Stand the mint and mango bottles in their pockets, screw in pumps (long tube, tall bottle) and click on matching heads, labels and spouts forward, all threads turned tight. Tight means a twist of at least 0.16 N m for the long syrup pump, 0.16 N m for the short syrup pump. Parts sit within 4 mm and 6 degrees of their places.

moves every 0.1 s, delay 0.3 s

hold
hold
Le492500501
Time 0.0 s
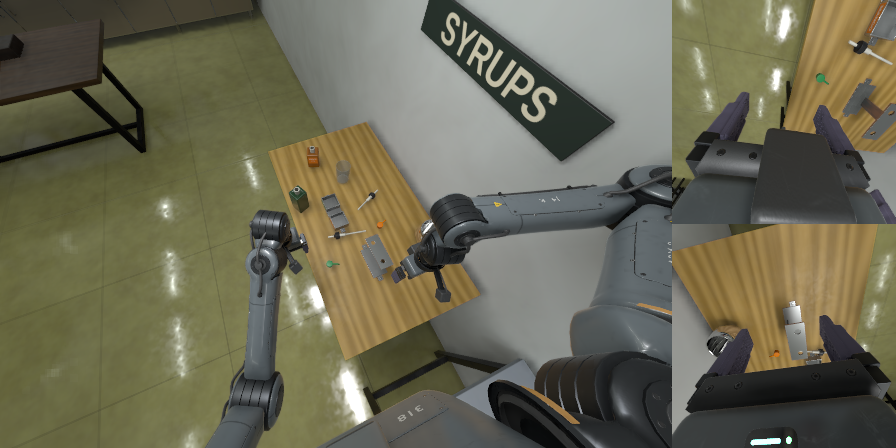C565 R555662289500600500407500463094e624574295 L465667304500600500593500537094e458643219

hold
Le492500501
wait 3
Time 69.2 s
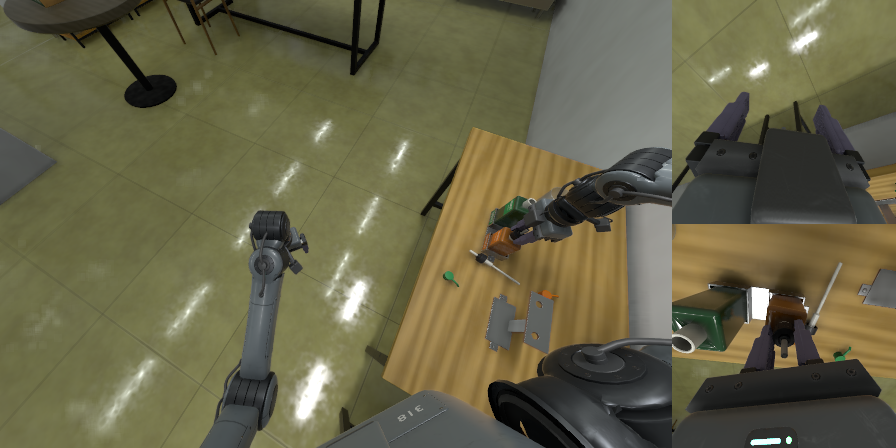C565 R630653310499600500477500403030e640534254 L462670300500600500592500538094e453646216

R499500501500504500500
R499500501500523500500
R499500501501544500500
R500500501501553500500
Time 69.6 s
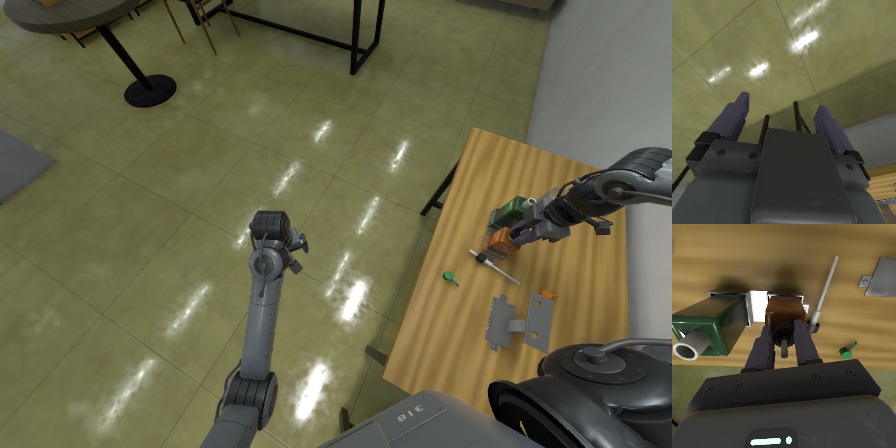C565 R629653310500600500473500404029e640534254 L462670300500600500592500538094e453646216

R501500501500554500500
R501501501500555500500
R501501501500552500500
R501500500500533500500
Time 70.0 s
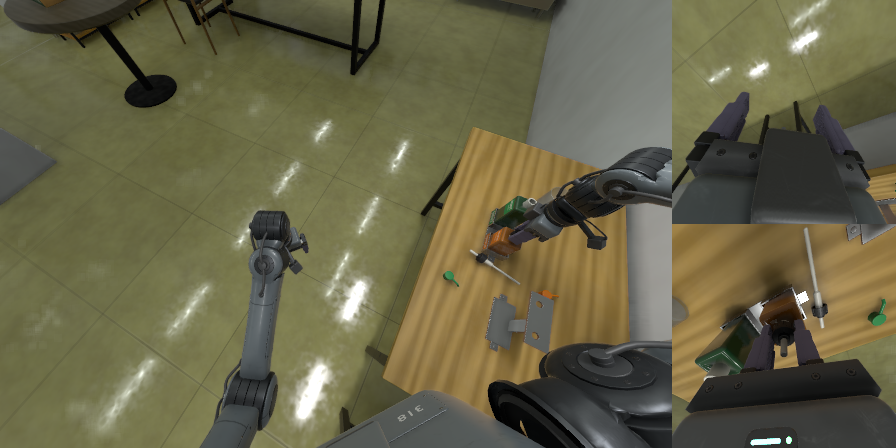C565 R629653310500600500417500444030e642537252 L462670300500600500592500538094e453646216

R501500500500512500500
hold
hold
R501500500500516500500
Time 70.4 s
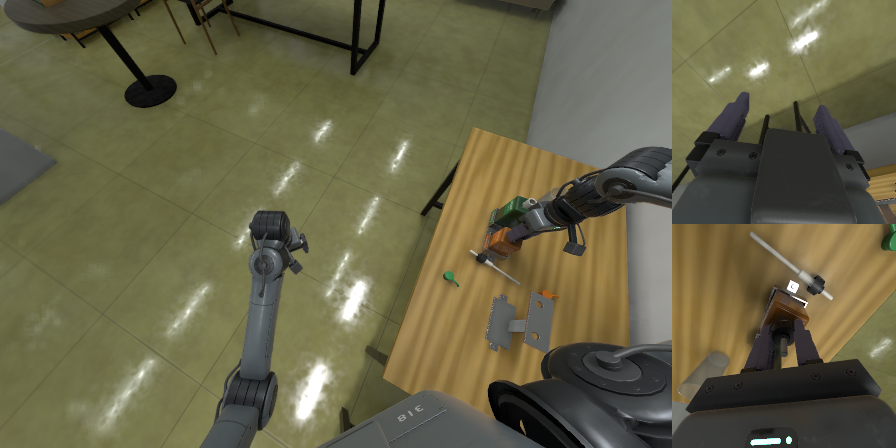C565 R629653310500600500401500489030e643539251 L462670301500600500592500538094e453646216

R501500500500528500500
R501500500500521499500
hold
R501500500500502500500
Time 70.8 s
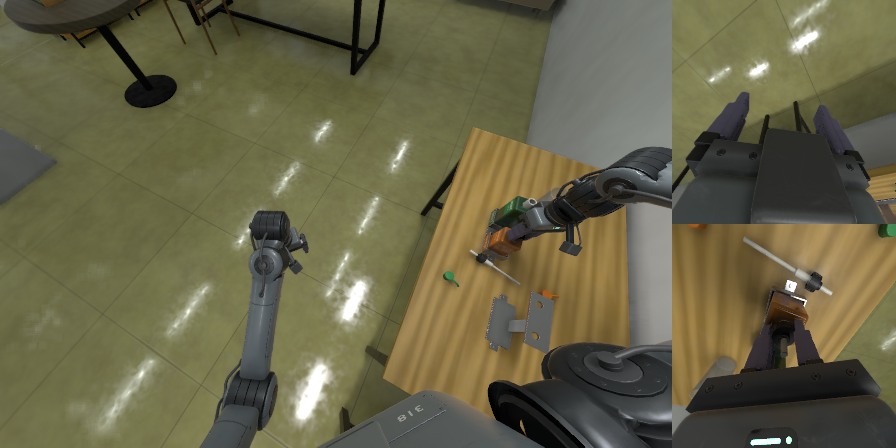C565 R629653310500600500400500504030e644540251 L462670301500600500592500538094e453646216

hold
R501500500500501500490
R501500500500504500500
R501500500500507500500
R501500500500513500500
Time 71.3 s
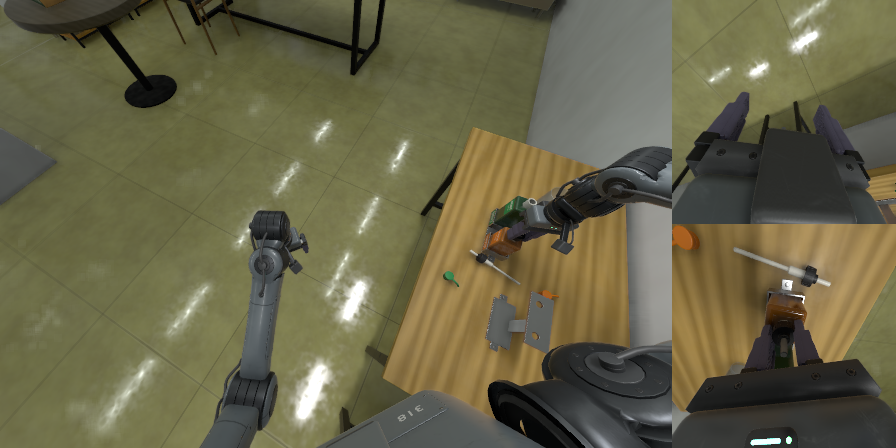C565 R629653310500600500401500516029e644540251 L462670301500600500592500538094e453646216

R501500500500520500500
R501500500500524500500
R501500500500524500500
R501500500500516500500
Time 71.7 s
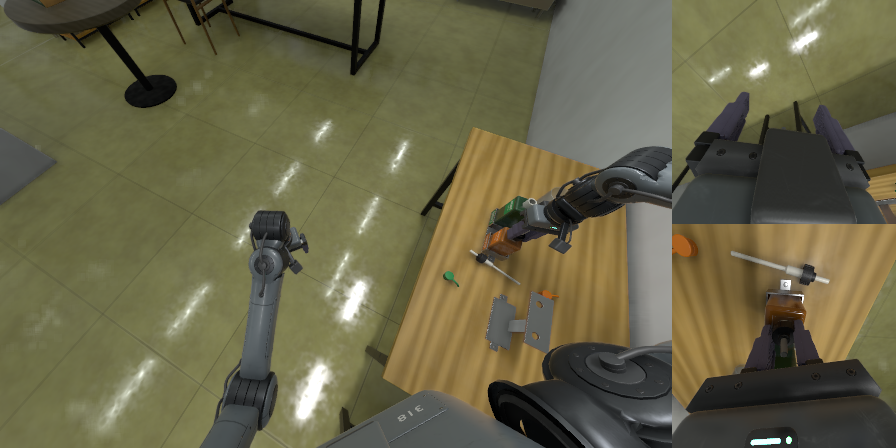C565 R629653310500600500404500529030e644541250 L462670301500600500592500538094e453646216

hold
hold
R501500500500501500521
hold
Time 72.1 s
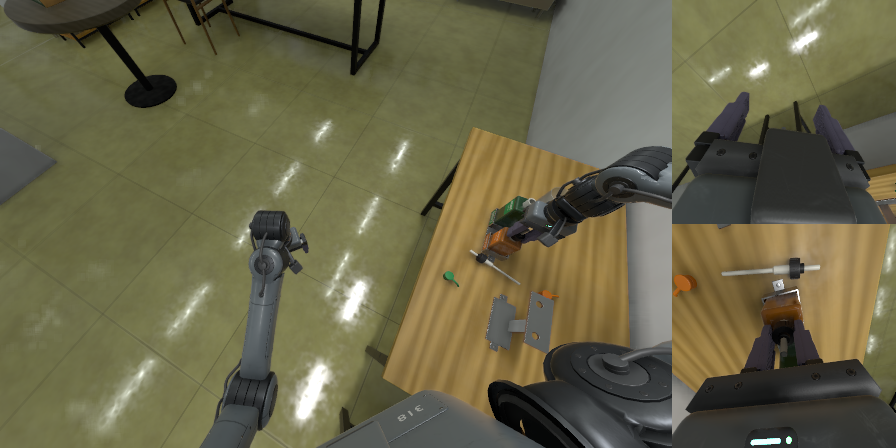C565 R629653310500600500415500552029e645542250 L462670301500600500592500538094e453646216

hold
hold
hold
hold
hold
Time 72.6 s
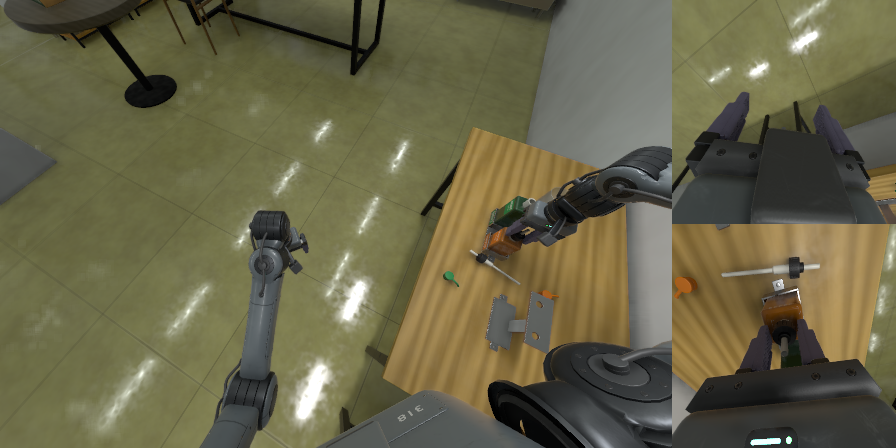C565 R630653310500600500415500553045e645542250 L462670301500600500592500538094e453646216

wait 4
R499501500
hold
hold
hold
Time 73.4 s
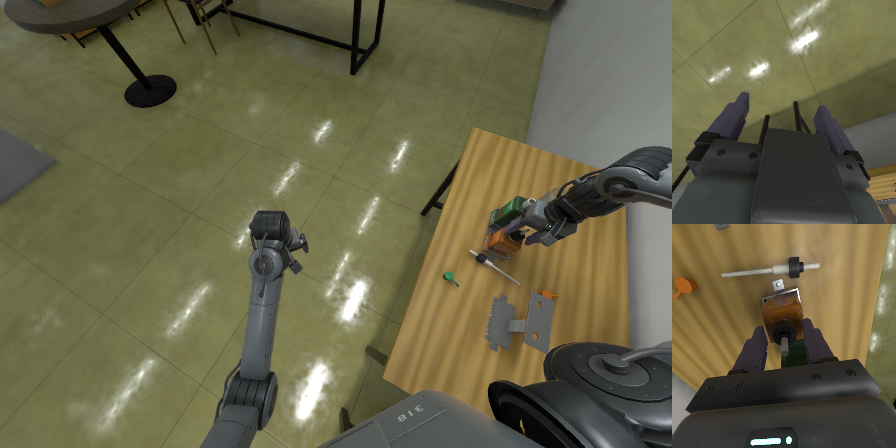C565 R629653310500600500415500553050e645542250 L462670301500600500592500538094e453646216

R500486499
R500470499
R501459501
R500458500
R500464500
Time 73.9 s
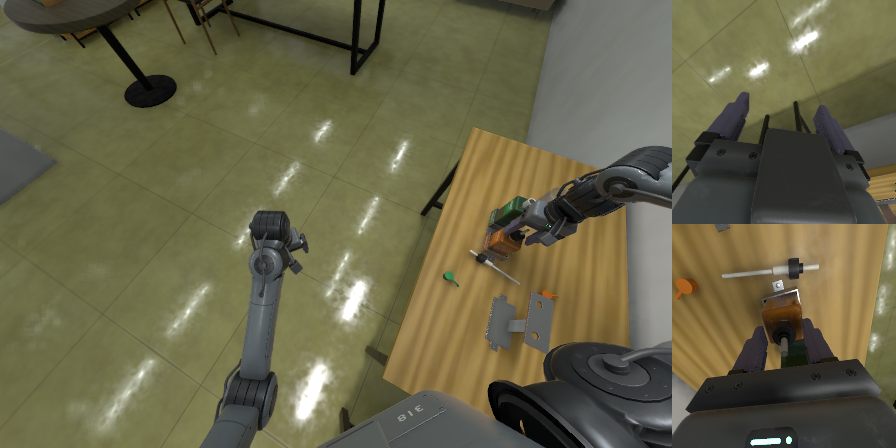C565 R629649310500600500415500553050e644539248 L462670301500600500592500538094e453646216

R500474500
R499486500
hold
hold
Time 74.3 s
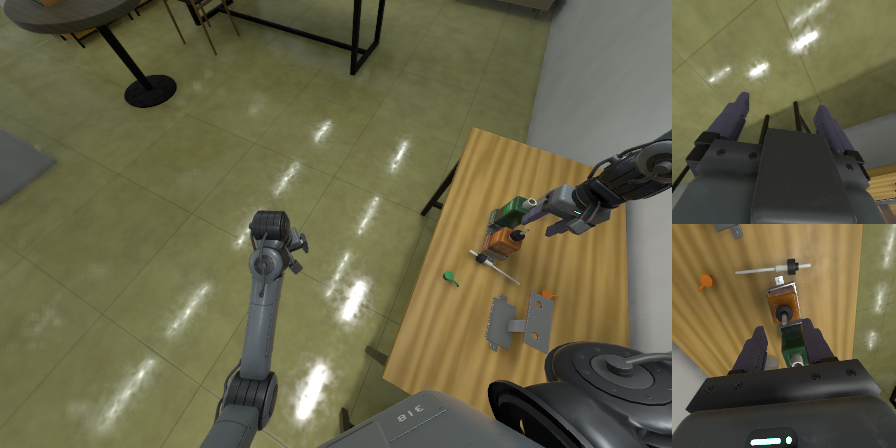C565 R629632310500600501415500553050e642533243 L462670301500600500592500538094e453646216

hold
R500499500 L500498500
R500494500e499492501 L500494500e500494500
R500487500e499485501 L500487500e500486500
R501481501e500480501 L500481500e500480500
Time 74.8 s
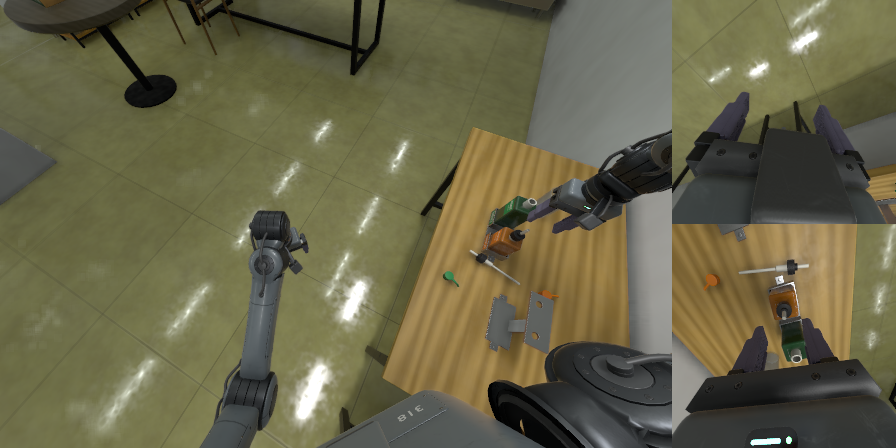C565 R629630310500600500415500553050e642532242 L462670301500600500592500538094e453646216

R500477500e500478500 L500477500e500478501
R500474500e499477499 L500474500e500478502
R500476500e500479500 L500476500e500479502
R500479500e500480501 L500479500e500479500
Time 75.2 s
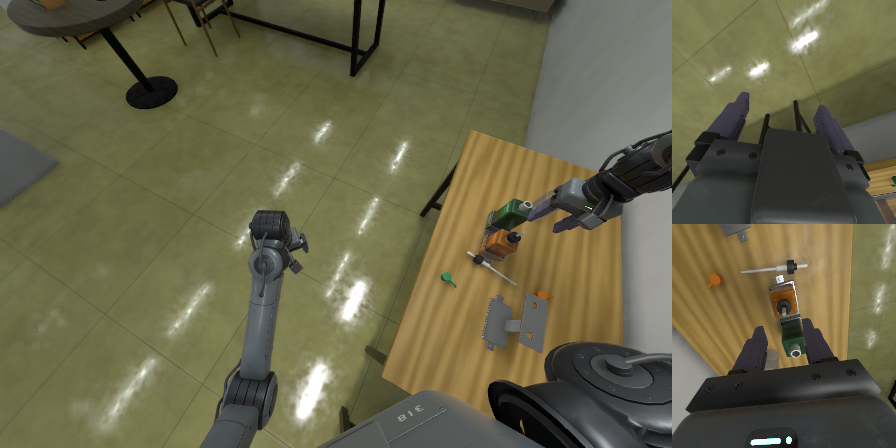C565 R633625311500600500415500553050e646526243 L466665300500600500592500539094e458641216

R500479500e500479501 L500479500e500479500
R500479500e500479501 L500479500e500479500
R500480500e500480501 L500480500e500479500
R500480500e500480501 L500480500e500479500
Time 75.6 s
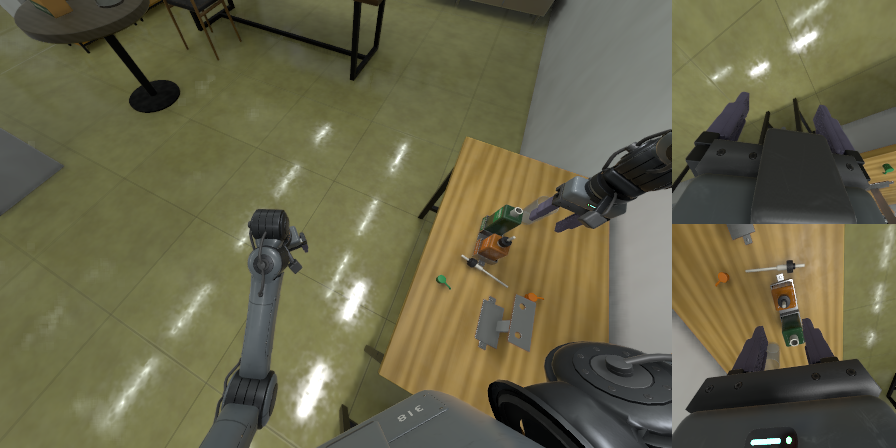C566 R630625307500600500415500553050e643528239 L462665297500600500592500539094e454643213

R500479500e500479500 L500479500e500479500
R500479500e500479501 L500479500e500479500
R500480500e500479501 L500480500e500479500
R500484500e500481502 L500484500e500480498
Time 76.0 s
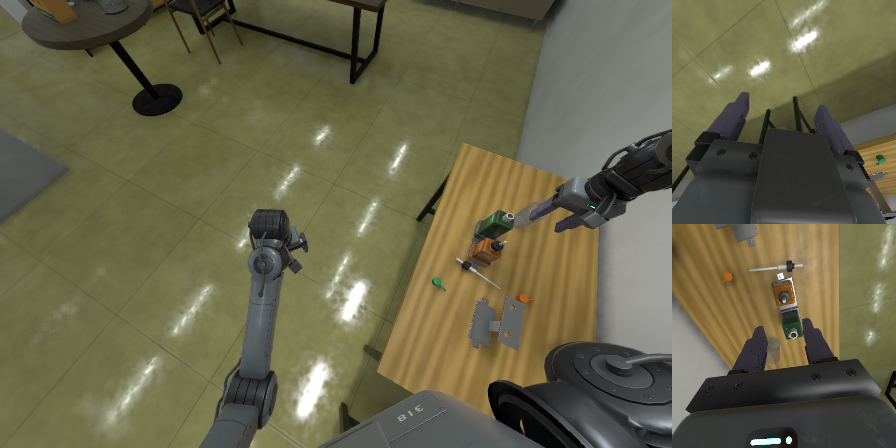C565 R630626313500600500415500553050e643529245 L462666303500600500592500539094e454644219

R500490500e501486502 L500490500e500484498
R500496500
hold
hold
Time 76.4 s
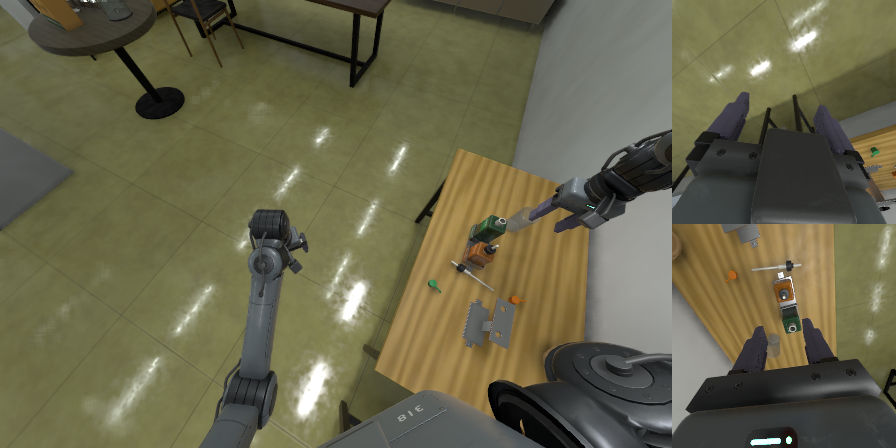C565 R635627311500600500416500554050e648529243 L468666303500600500593500538094e459644218

hold
hold
R497506499499496499481 L500499500
R495514499499491499500
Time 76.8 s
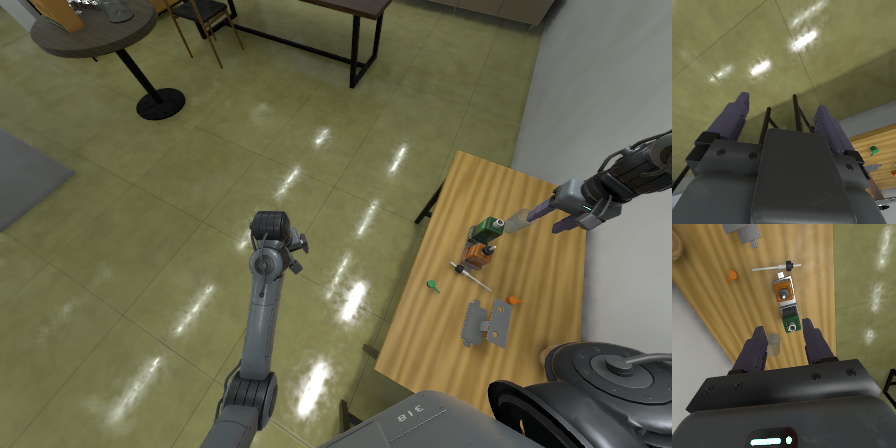C565 R633630311500600500415500553050e646531243 L465669302500600500592500538094e457646217

R492520499499486498500
R491523499498484498500
R490525499498483498500
R490525499498482498500
